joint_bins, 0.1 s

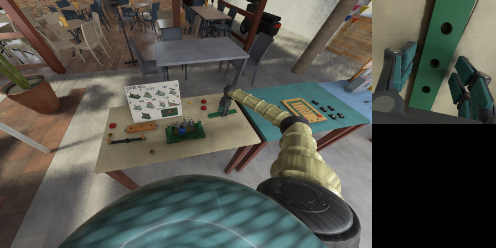R joints 50 55 121 71 71 80 104, 795 -571 25, 0 0 -100, -100 5 0, 63. Torso joints 800. Base. Head -17 51. Camera 123 -24 843, 60 -18 -78, -29 -96 0

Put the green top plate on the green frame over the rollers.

128 128 128 128 128 128 128 142 128 128 128 128 128 128
